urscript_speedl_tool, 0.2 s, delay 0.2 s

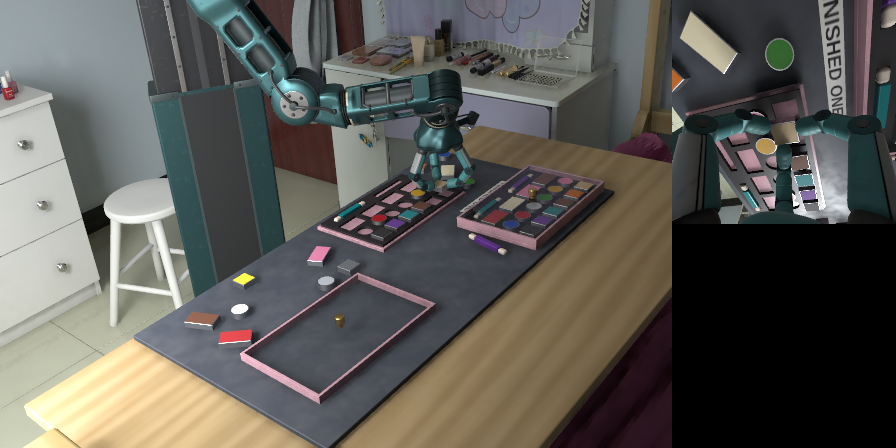R 142 689 1402, 0 100 5, 7 5 -100, 31, tips 0 -25 137, 20 12 136, -20 11 136. Base. Camera 730, -5 47 88, 100 10 0

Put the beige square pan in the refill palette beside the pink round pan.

speedl(in_tool([0.004, -0.001, 0.013, 0.00, 0.00, 0.00]), a=5)
rq_move(227)
set_thumb([0.000, 0.000, 0.000])
set_index([0.000, -0.005, 0.000])
set_middle([0.000, 0.000, 0.000])
set_base([0.000, 0.000, 0.00])
